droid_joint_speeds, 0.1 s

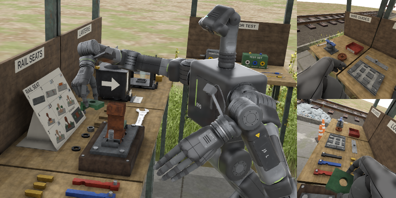R joints 87 61 -68 99 111 -71 1, 463 -205 280, -23 25 -94, 73 68 0, 32, tips 14 14 124, 13 79 125, 7 45 63, -10 42 56, -22 41 51. L joints 22 54 30 120 68 -98 57, 418 405 319, 32 -56 -77, -87 -50 0, 96, tips 15 12 123, 21 -106 124, 4 -106 125, -13 -107 122, -28 -104 102. Torso joints 294. Base. Camera 876 1245 794, -39 -87 -31, -92 39 6

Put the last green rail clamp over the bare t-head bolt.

[0.02, -0.05, -0.02, 0.00, -0.04, 0.00, 0.06, 0.83, 0.000, 0.000, 0.000, 0.000, 0.000, 0.000, 0.000, 0.000, 0.000, 0.000, 0.000, 0.000, 0.000, 0.000, 0.000, -0.03, -0.02, 0.04, -0.07, 0.00, 0.02, -0.07, 0.00, 0.000, 0.000, 0.000, 0.000, 0.000, 0.000, 0.000, 0.000, 0.000, 0.000, 0.000, 0.000, 0.000, 0.000, 0.000, 0.000, -0.002, -0.006, -0.01]
